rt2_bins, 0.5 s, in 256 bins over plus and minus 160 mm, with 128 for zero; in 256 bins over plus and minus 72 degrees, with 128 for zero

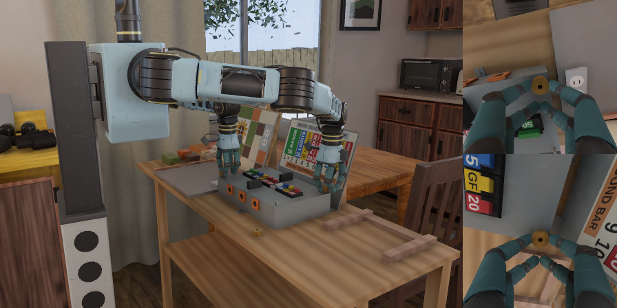R 570 -165 83, 0 0 -100, 93 36 0, 20, tips 19 -17 131, 19 19 131, -19 7 127, -19 -9 127. L 370 119 82, 0 0 -100, 8 100 0, 20, tips 18 19 131, 19 -18 130, -19 -7 127, -19 7 127. Base. Camera -147 -1078 497, 39 88 -26, 91 -41 -2

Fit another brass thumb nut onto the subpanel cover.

0 126 127 128 128 129 117 245 128 128 128 128 127 128 128 127 128 128 129 128 128 126 128 128 128 117 243 128 127 127 127 129 128 128 130 128 128 127 128 128 128 128
